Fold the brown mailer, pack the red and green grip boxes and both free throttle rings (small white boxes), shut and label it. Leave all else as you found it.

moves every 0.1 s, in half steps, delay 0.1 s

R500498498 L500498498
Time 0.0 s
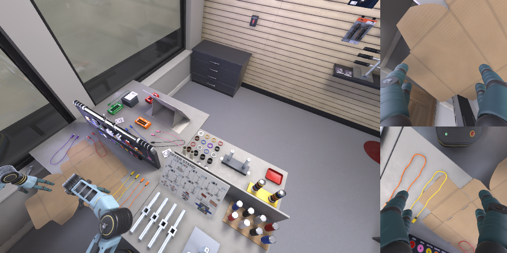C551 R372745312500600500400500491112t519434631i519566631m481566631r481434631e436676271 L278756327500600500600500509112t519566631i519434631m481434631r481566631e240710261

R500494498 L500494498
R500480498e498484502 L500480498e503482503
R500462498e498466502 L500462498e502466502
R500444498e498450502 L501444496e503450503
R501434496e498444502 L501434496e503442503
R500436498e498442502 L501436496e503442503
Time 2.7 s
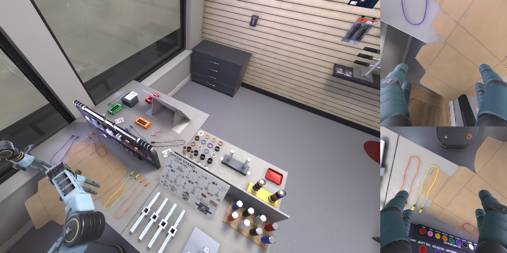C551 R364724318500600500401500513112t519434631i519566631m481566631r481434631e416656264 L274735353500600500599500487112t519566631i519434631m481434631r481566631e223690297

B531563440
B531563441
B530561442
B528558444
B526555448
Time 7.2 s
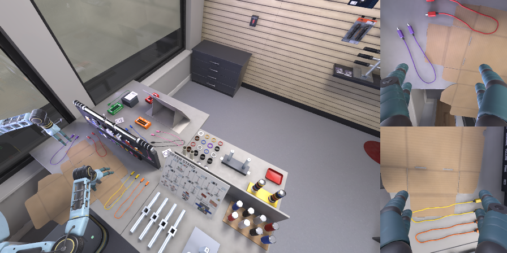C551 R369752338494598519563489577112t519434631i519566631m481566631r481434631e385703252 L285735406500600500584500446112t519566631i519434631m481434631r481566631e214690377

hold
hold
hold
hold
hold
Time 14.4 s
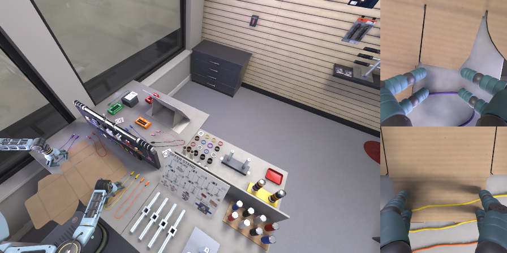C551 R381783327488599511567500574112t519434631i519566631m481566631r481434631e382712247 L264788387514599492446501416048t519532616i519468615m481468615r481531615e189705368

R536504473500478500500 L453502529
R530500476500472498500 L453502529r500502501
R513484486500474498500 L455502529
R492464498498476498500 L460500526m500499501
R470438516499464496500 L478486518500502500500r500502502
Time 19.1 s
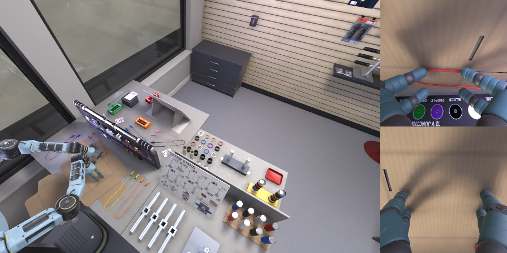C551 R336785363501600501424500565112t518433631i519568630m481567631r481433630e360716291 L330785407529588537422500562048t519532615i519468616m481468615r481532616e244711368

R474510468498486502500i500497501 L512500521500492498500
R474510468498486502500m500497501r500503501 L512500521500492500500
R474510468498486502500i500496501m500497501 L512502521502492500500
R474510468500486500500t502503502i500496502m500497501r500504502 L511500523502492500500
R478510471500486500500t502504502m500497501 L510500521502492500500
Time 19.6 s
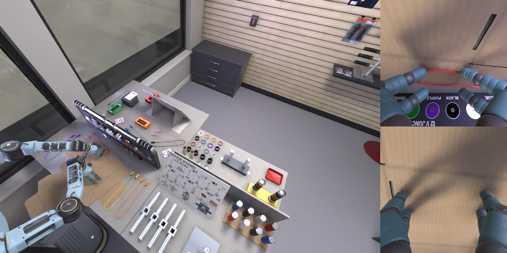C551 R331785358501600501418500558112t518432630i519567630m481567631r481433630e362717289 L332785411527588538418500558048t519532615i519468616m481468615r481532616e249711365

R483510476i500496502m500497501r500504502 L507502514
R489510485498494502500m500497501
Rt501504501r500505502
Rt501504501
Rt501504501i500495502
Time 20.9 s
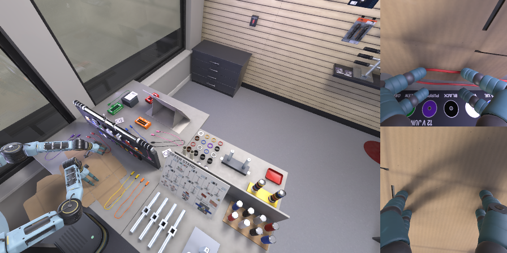C551 R328785354500600501414500552112t519434631i519567631m481566631r481434631e363717287 L334785414526588540416500555049t519532616i519467616m481468615r481532616e253711363

R477512456498478500500r500505502
R475512454498476500500
R475512454498476502500t500504501
R478514460500480502500
hold
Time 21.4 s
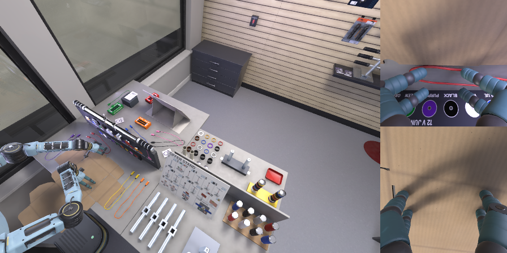C551 R324785347501600501408500539112t519434631i519567631m481566631r481435631e366718284 L334785414526588540416500555047t519532616i519468615m481468615r481532616e253711363

R492512482i500494502r500503501
hold
R498512491498498500500
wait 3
Rt501503502i500493503
R497508493r500502502 L493482496498500498500t500495496i500505496m500505496r500495496
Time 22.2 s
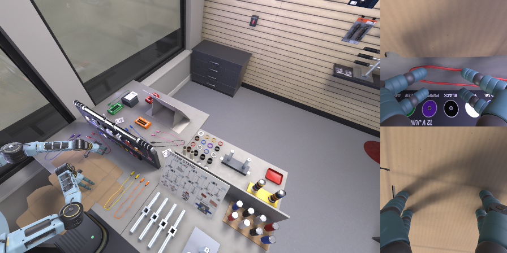C551 R322785345501600501406500535112t518435631i519566631m481566631r481435631e366718283 L334785414526588540416500555047t519532616i519468615m481468615r481532616e253711363

R497500493 L481454492495500497500
R499490496r500502501 L453438490485498493500t500496496r500495496e424466551
R502484500500504502500 L416438492470498487500t500498500i500504499m500504499r500496499
R508482512500508500500t500502500 L384448496455496480500t500493497i500511495m500511495r500489495
R513484523500514500500t500499499i500501500m500501500r500499499 L365458500444496476500t500497499i500504499m500504499r500496499
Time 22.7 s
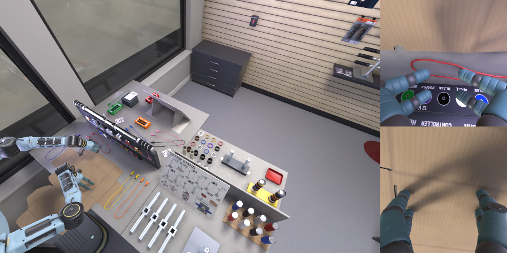C551 R323783345500600501407500536108t519437633i519561633m481564632r481436632e367717283 L326777413529590532416509554036t519527612i519474612m481474612r481526612e243707369

R519486535500520500500t499497498i500504498r500498498 L364472506436496472500t500495497i500507496m500507496r500492496
R524490542500524500500i500505498m500502499r500497499 L370488513435498470500t500504501i500494501m500494501r500505501
R526492542500524500500i500504498 L386504519435500470500t500504501
R521494537500522500500t500499500r500499500 L401514522439500471500i500494502m500494502
R515494526 L426514519450500475500
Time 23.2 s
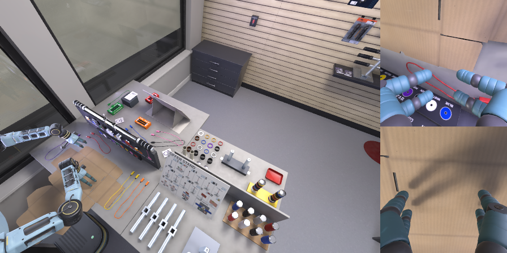C551 R327781352500600500413500549112t518434631i519565631m481566631r481434631e365716286 L301773414546589494420544540034t519526611i519475610m481475610r481524610e216709374

R508496512502508500500
R505498503 L481504502485500493500
hold
hold
hold
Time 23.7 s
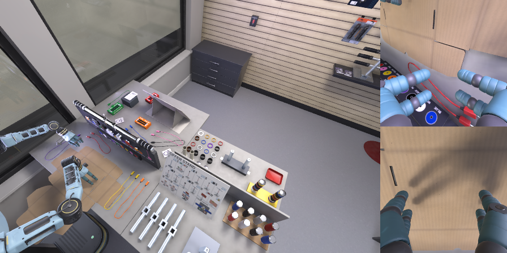C551 R328780355500600500415500553112t518434631i519566631m481566631r481434631e364716287 L294775416554582478424558531036t519527611i519474611m481474611r481526611e214712372

hold
hold
R498512498
R498522498498500500500 L500502498
R498528498 L501522496
R498526498e492502507 L503544495502498500500
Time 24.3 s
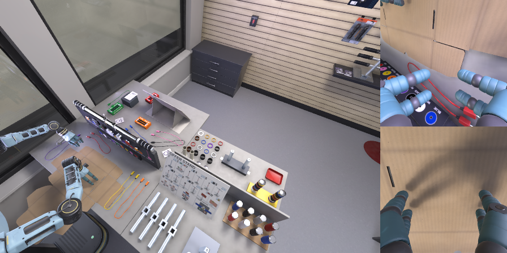C551 R328783355500600500415500553112t518434631i519566631m481566631r481434631e363716288 L294775416553582478424558531036t519527611i519474611m481474611r481526611e214712372

R498526498 L504558493
R498522498 L506558493
R501522496 L508542493
L509524494
L511510494
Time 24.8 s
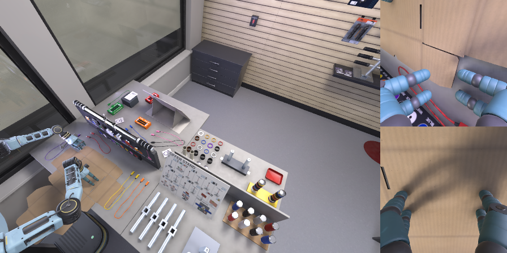C551 R328785355500600500415500553112t518433631i519566631m481567631r481433631e362717288 L295785415553582479424558531036t519527611i519474611m481474611r481526611e218716371

Rt500502501m500499501 L514502493
Rr500502501 L514500491
L514500491
L511500494
Rt500503501i500500501r500503501 L509498494
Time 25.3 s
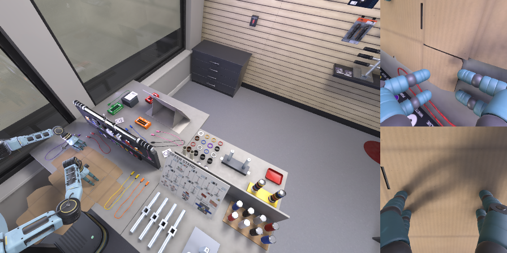C551 R328785355500600500415500553112t519433631i519566631m481566631r481433631e362717288 L296786414553582479424557531036t519527611i519474611m481474611r481526611e220717370

L509486494e499490506
L511474494e491484506
Rm500499500 L514460491
Rt500504501 L519452488
Rr500504501 L528446483
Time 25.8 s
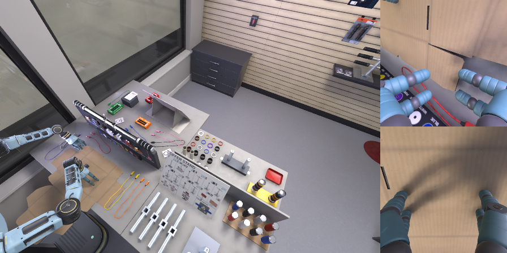C551 R328785355500600500415500553112t519433631i519566632m481566631r481433630e363717288 L297781413553582479424557531038t519528612i519474611m481474611r481526611e218715371

Rt500504502r500504502 L538442477t500498499
L547444469
Ri500499500m500498501 L557452463502502498500
Rr500505502 L563468454518514502500
Rt500504502 L567488447535526507500
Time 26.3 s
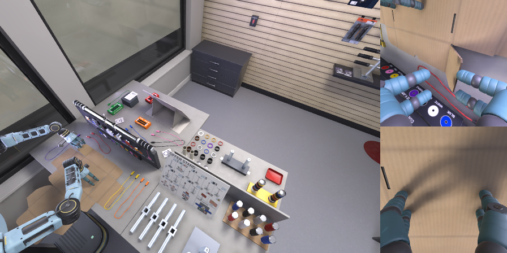C551 R328785355500600500415500553112t519433631i519566631m481566631r481433631e363717288 L304770409552583480424556533034t519524609i519474611m481474611r481526611e217711373

Ri500499500 L573508444543526519500t500503503e541478507
Rt500505502 L580530443542518532500t500506504
R500522498500500500500 L581552446538506541500t500509505
L576570453534498542500t500512506
Rt500504501 L561582462529494537500t500516507
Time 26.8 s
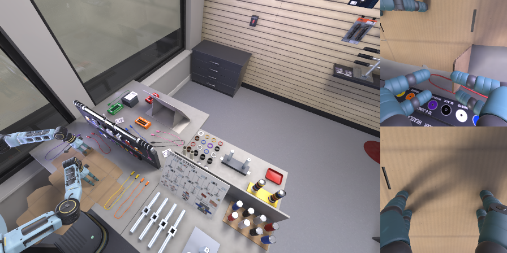C551 R328785355501600500415500553112t518434631i519567630m481567631r481434631e362717289 L319769399534594496422530554026t518516606i519474611m481474611r481526611e228705374

Ri500497501m500496502 L545586473523494527500t501519507
L541566478515496515500
L533552480510496510500
L514512491503498503500t500504499
Rm500496502 L493464505499500496500t500503499
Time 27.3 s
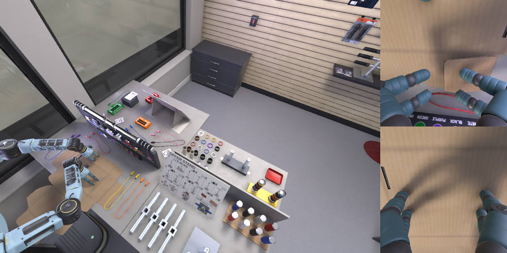C551 R328785355500600501415500553112t519434631i519567630m481567631r481434631e362717288 L327784394517598509417510554040t519530614i519474611m481474611r481526611e247709367

Ri500497502 L469420520494502489500t500503498
L449398526491502484500t500503498e413458545
L426404521485500483500t500502498e389462542
Rm500495501r500505502 L402422510477498483500t500500499e370470534
Ri500496501 L383448493471496484500t500499499
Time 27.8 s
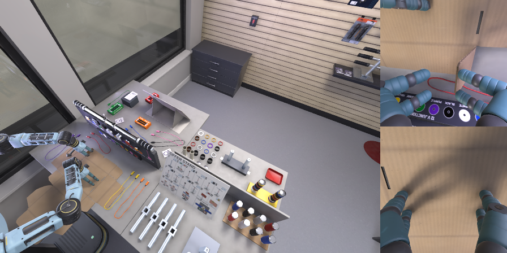C551 R328785355500600501415500553112t519434631i519567631m481567631r481434631e363717288 L319768397526597504418519554037t519527611i519474611m481474611r481526611e235703373

L372470479466494485500
Rt500505502 L366488465466494485500
L369500454468492485500
L374512440472492486500
L382522430479492485500
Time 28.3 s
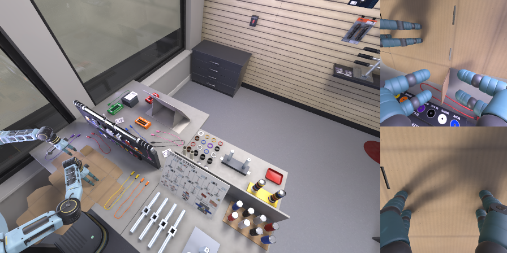C551 R328785355500600500415500553112t519433631i519566631m481566631r481433631e362717288 L294763391537592487419539544036t519526611i519474611m481474611r481526611e205702374

Rt500506502i500497502 L388532419483492486500
Rr500506502 L396538412487494485500
Rm500495502 L401540407489494485500
Ri500496502r500507503 L403542408491494486500
Rt500506503 L414538414492492488500
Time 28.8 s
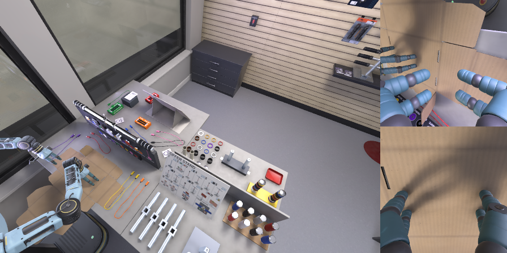C551 R328785355500600500415500553112t519434631i519567631m481566631r481433631e363717288 L272770374547586480422551535036t519526611i519474611m481474611r481526611e180701363

L426532427492494488500
L451522451
hold
hold
hold
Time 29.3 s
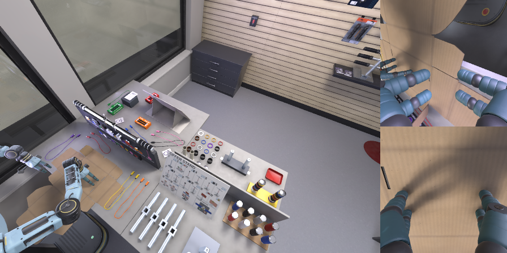C551 R328785355500600500415500553112t519433631i519566631m481566631r481433631e362717288 L261775363554582479424557531036t519526611i519474611m481474611r481526611e167695353

Rt500507502m500495503
Rr500507502
hold
Rm500495502r500507502
Ri500495501 L503502503
hold
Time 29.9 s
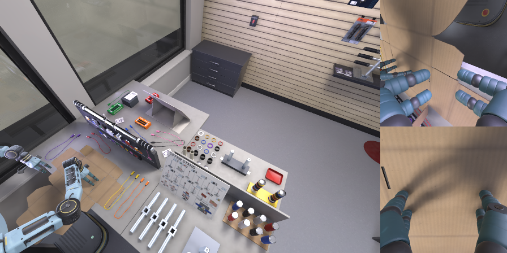C551 R328785355500600501415500553112t519434631i519567631m481567631r481434631e363717288 L261775363553582479424557531036t519526611i519474611m481474611r481526611e167695353

L503502503
hold
hold
Rt499507502i500495502m500494502 L504526499
L507550497
L509564498500500502500
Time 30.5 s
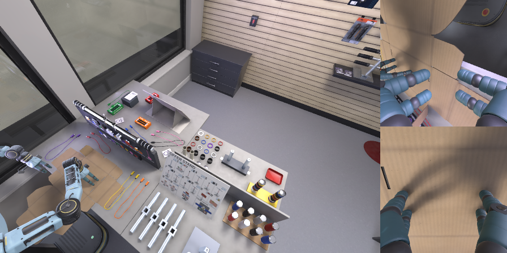C551 R328785355500600501415500553112t519434631i519566631m481566631r481434631e363717288 L261776363553582479424557531036t519526611i519474611m481474611r481526611e167696354

L509562498
Rm500494502 L509544496
Ri500495503r500508503 L509524494
Rt500507503 L511508494
L514502493
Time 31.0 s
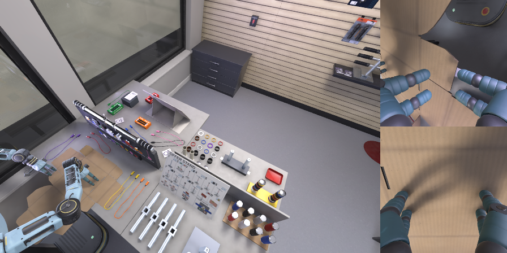C551 R328785355500600501415500553112t518434631i519566631m481566631r481434631e363717288 L263786362553582478424557531036t519526611i519474611m481474611r481526610e171701356

L514500493r500502501e509500508
L514500493
hold
Ri500494502 L509500496
L509488496r500502501
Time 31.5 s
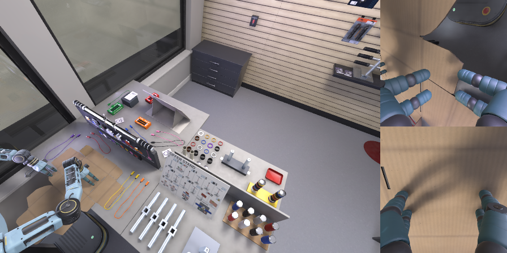C551 R328785355500600500415500553112t518434631i519566631m481566631r481434631e363717288 L264786361553582479424557531037t519527611i519474611m481474611r481526610e172701357

L511474494
L514460493r500501501
Ri500495501 L519452490
L526448485r500500499
L535444481r500499499
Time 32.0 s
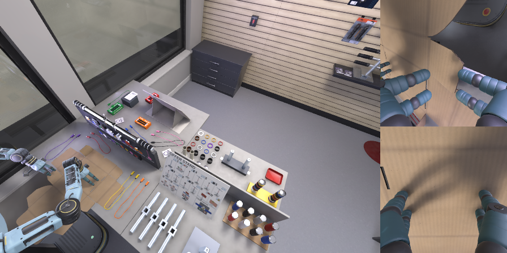C551 R328785355500600500415500553112t518433631i519566631m481566631r481433631e363717288 L265781361552583479424556531037t519527611i519474611m481474611r481527611e171699357

Rt500508503r500509504 L544444475
L554450468500502500500
L564468458504516509500
L570490451510530521500
L577512447517530534500t500503503
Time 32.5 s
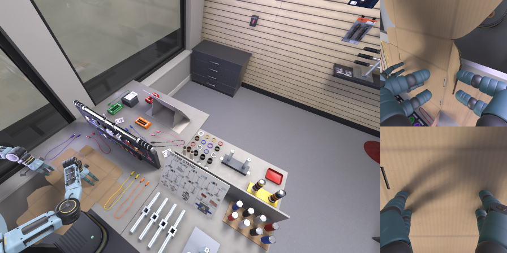C551 R328785355501600501415500553112t518434631i519566631m481566631r481433631e363717288 L272770356550584478424555534034t519524609i519474611m481474611r481526611e174699359

Rr500510503 L578524449523522544500e645546570
Ri500495502 L576536453529510547500e666546558
Rr500509502 L573546456529504545500
Rr500509502 L565554463527500536500
Ri500495503 L554558468520500529500r500501501
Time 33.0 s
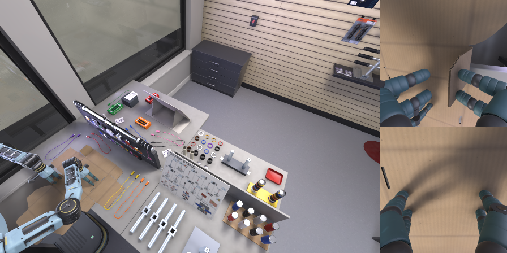C551 R328785355501600500415500553112t518434631i519566631m481566631r481434631e362716288 L286775346522596485418526551037t519527611i519474611m481474611r481526610e202709371

Rm500494502 L542560474514500519500t500499500
L531550480508500512500t500499499
L512506492502500502500
L491456506497500493500
L466412524493500486500
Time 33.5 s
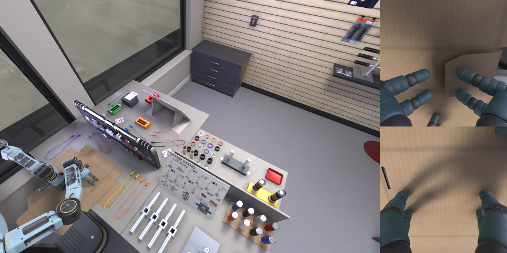C551 R328785355500600500415500553112t518434631i519567631m481566631r481435631e362716288 L294785341508600494415509553036t519526611i519474611m481474611r481527611e220716371

Ri500494502r500508503 L449392538489500483500r500499499
L436400562488498479500
L428418587487494477500
Rt501507502i500494502r500508503 L424442608485490474500
L425460623483488472500
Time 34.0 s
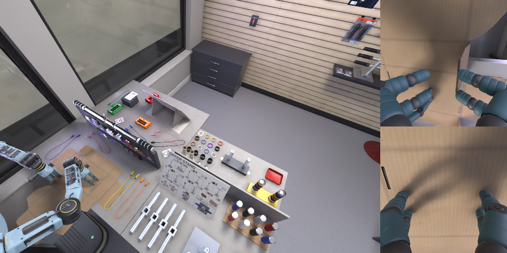C551 R328785355500600500415500553112t518434631i519567631m481566631r481434631e362716288 L285767349520597489417523550036t519526611i519474611m481474611r481526610e200706372

L425480629485488472500
Rt500507502i500494502 L429498634487486475500
L431520633490484478500
Ri500493502 L435536633492484480500
L438550630494484482500
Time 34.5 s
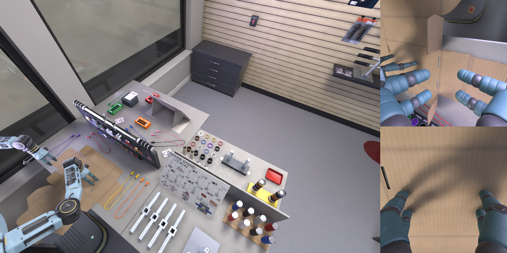C551 R328785355500600500415500553112t519434631i519566631m481566631r481434631e362717288 L271763374538590481419543540036t519526611i519474611m481474611r481526610e179699363

L440556626494484482500e498506498
L447554613495484485500
Rt500507503 L455546597497486487500
Ri500494503m500494503 L470532565
hold
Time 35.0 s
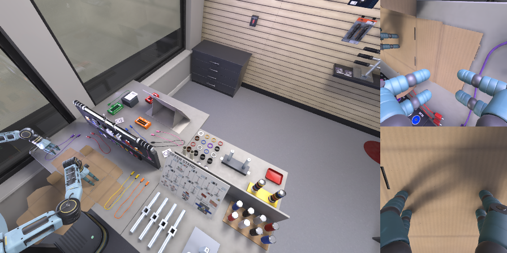C551 R328785355500600501415500553112t519434631i519566631m481566631r481434631e362717288 L260773399551584481421554529036t519526611i519474611m481474611r481526610e178701362

Rr500509504
hold
Rm500494502
hold
R508522491 L507502495
R520522484r500509503 L519500490
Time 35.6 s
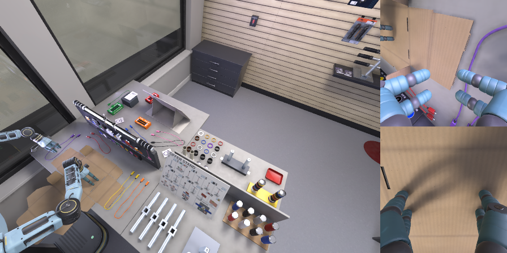C551 R328785355500600501415500553112t519434631i519566631m481566632r481434632e363717288 L257775403553583482421556527036t519526611i519474611m481474611r481526610e179702363

R534522476 L533500480
R545522469 L547500471
R555524465r500504501 L554500467500500500500
R555524463t499501500i500492502r500502500 L549500470
R545524469t499498499r500499499 L538498477
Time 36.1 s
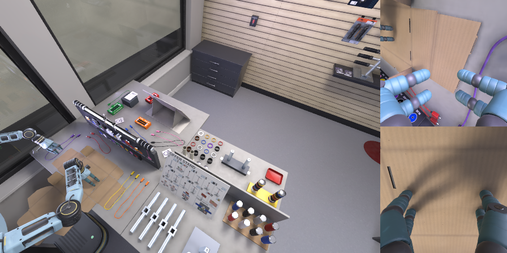C551 R332784352502600500415502553111t519440633i519567631m481566631r481440634e366716285 L263775399553583482421556527036t519526611i519474611m481474611r481526610e180702363

R531524478t499497499i500492502m500494502r500498499
Rt500496499r500497499
Rt500495499r500496499 L505500497
Rt500495499r500495499
Rt500495499r500495499
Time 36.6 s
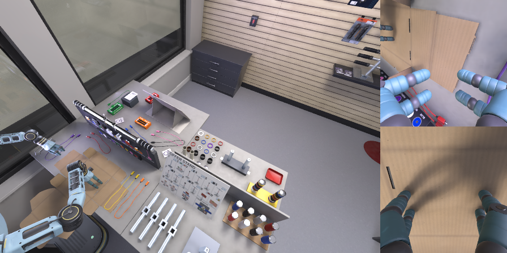C551 R337784349501600500415501553111t518437632i519565631m481565632r481438632e369716281 L267775397553583482422556527036t519526611i519474611m481474611r481526610e181703364

Rt500495498m500496501
Ri500495502r500495498
Rr500494498
Rt500498499r500494497 L505498497
Ri500495502m500497501r500493497
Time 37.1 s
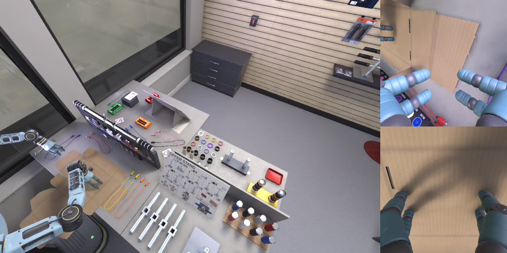C551 R337785349501600501415500553112t518433631i519565631m481565631r481437632e369716281 L267775397553583482422556527036t519526611i519474611m481474611r481526610e181703364

R508522491
Ri500495503r500494498
Rt501500500
hold
Rt500501500
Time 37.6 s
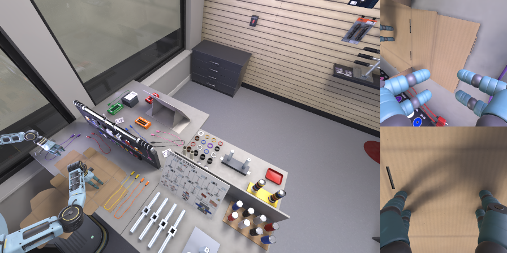C551 R338785349500600501415500553112t519433631i519567631m481566631r481432630e369716280 L268775396553583482422556527036t519526611i519474611m481474611r481526610e181703364

R501522494m500496502
R498522498r500499499 L502504500
R497522497t500501501i500493502r500499500 L498524502
Rr500501500 L495546503
Rr500502501 L498560502
Rt501503501 L502560500
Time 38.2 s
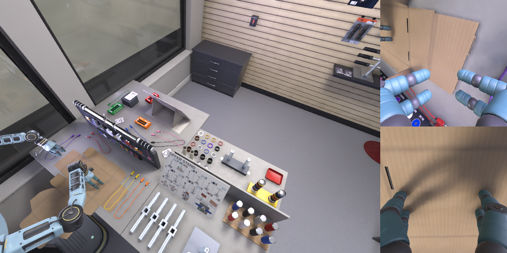C551 R337785349499600501415499553112t518431630i519565632m481565631r481430629e369716281 L268778396553583482422556527036t519526611i519474611m481474611r481526610e182704364

Rt501504502m500498501r500504502 L507544495500498500500
Rt501505502i500496501r500505502 L512524492
Rr500506503 L512510492
Rt500506502m500499501r500506503 L514502493
Rr500507503 L514500491t500501501r500501501
